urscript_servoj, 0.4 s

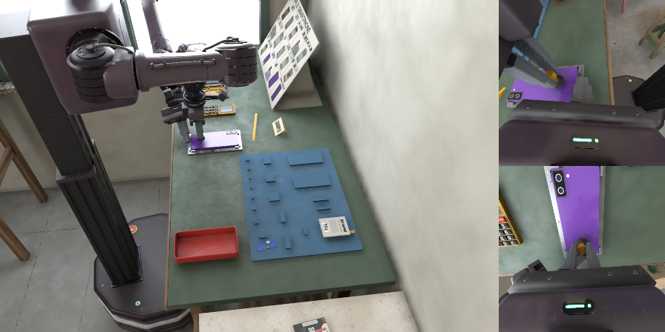R joints 87 4 -115 111 -68 -12 24, 288 17 58, 0 -2 -100, -15 -99 2, 16. L joints 59 59 -127 121 3 -2 -168, 241 31 25, 6 -80 -60, -94 15 -30, 0. Torso joints 837. Base. Camera 209 -1009 947, 16 67 -72, 97 -26 -2
servoj([1.5109, 0.0766, -2.0024, 1.9341, -1.1952, -0.2056, 0.4132]) # right
rq_move(217) # right
servoj([1.0292, 1.0284, -2.2106, 2.1198, 0.0450, -0.0334, -2.9288]) # left
rq_move(255) # left
set_torso([0.837])
set_base([0.000, 0.000, 0.0000])

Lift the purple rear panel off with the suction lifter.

servoj([1.4959, 0.0690, -2.0139, 1.9071, -1.1881, -0.2039, 0.3960]) # right
rq_move(255) # right
servoj([1.0328, 1.0206, -2.2017, 2.1068, 0.0377, -0.0263, -2.9127]) # left
set_base([0.000, 0.000, 0.0005])
